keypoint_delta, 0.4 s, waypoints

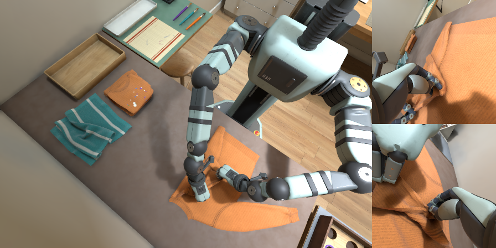R 117 811 15, -2 100 0, 41 1 -91, 0, tips 13 42 101, 18 48 106, 4 44 104, -11 41 102. L 218 809 86, -6 100 -4, 68 1 -74, 0, tips 10 -56 94, 17 -33 100, 2 -39 102, -10 -39 102. Base. Camera 1616, 6 93 37, 100 -7 0

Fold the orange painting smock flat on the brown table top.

R498495501t506531477i498475486m500492496r500500500 L499494501t508485487i499513492m502507496r500500500 B500500500
